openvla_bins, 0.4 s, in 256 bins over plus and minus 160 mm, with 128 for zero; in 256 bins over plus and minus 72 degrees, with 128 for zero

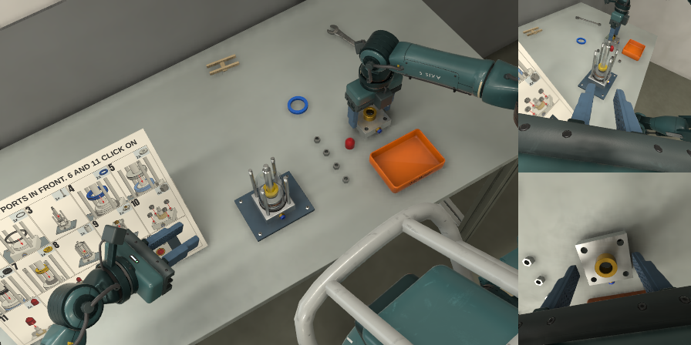R 248 -133 1157, 10 46 88, 87 -46 15, 78. L -127 108 866, 64 -39 67, 74 55 -39, 28. Base. Camera 1019, -11 -47 -88

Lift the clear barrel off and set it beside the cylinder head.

82 134 62 128 128 128 180 128 128 128 128 128 128 66 128 128 128
